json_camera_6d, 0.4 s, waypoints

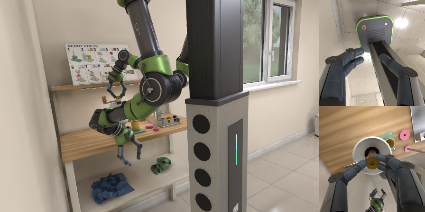R -254 -63 1118, 4 94 33, 96 -12 24, 21, tips 0 -20 144, 12 18 146, -12 18 146. L -119 243 832, 32 93 15, 80 -35 49, 34, tips 0 26 145, 12 -25 146, -12 -25 146. Base. Camera 1255, -7 -98 -18
{"right": {"position": [-0.254, -0.063, 1.118], "rotation": [-0.265, -0.312, 0.912, 0.963, -0.122, 0.239], "gripper": 0.021, "thumb": [0.000, -0.020, 0.144], "index": [0.012, 0.018, 0.146], "middle": [-0.012, 0.018, 0.146]}, "left": {"position": [-0.119, 0.243, 0.832], "rotation": [-0.510, 0.034, 0.859, 0.798, -0.354, 0.488], "gripper": 0.034, "thumb": [0.000, 0.026, 0.145], "index": [0.012, -0.025, 0.146], "middle": [-0.012, -0.025, 0.146]}, "base": [0.000, 0.000, 0.000]}

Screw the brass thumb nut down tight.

{"right": {"position": [-0.256, -0.064, 1.118], "rotation": [0.053, -0.346, 0.937, 0.996, -0.051, -0.075], "gripper": 0.018, "thumb": [0.000, -0.020, 0.144], "index": [0.012, 0.018, 0.146], "middle": [-0.012, 0.018, 0.146]}, "left": {"position": [-0.119, 0.243, 0.832], "rotation": [-0.510, 0.034, 0.859, 0.798, -0.354, 0.488], "gripper": 0.034, "thumb": [0.000, 0.026, 0.145], "index": [0.012, -0.025, 0.146], "middle": [-0.012, -0.025, 0.146]}, "base": [0.000, 0.000, 0.000]}
